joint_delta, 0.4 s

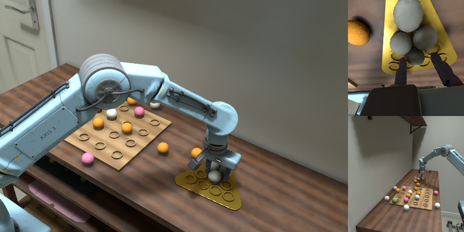R joints 34 48 -8 74 -12 68 -65, 547 -386 43, 1 0 -100, 5 -100 0, 48. Torso joints 437. Base. Camera -147 -617 758, 71 38 -59, 52 -85 8

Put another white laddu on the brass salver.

R464460506511494519516500 B500500500
